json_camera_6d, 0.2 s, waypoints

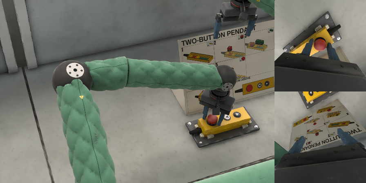R 340 -207 1469, -4 69 72, -99 9 -14, 110. L 276 100 1508, -4 69 72, -88 -36 30, 47. Camera 1222, 3 -69 -72
{"right": {"position": [0.340, -0.207, 1.469], "rotation": [0.163, 0.719, -0.675, -0.986, 0.092, -0.141], "gripper": 0.110}, "left": {"position": [0.276, 0.100, 1.508], "rotation": [-0.468, 0.624, -0.626, -0.883, -0.362, 0.299], "gripper": 0.047}}

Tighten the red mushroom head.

{"right": {"position": [0.340, -0.207, 1.469], "rotation": [0.163, 0.719, -0.675, -0.986, 0.092, -0.141], "gripper": 0.110}, "left": {"position": [0.276, 0.100, 1.508], "rotation": [-0.034, 0.721, -0.692, -0.999, -0.046, 0.001], "gripper": 0.047}}
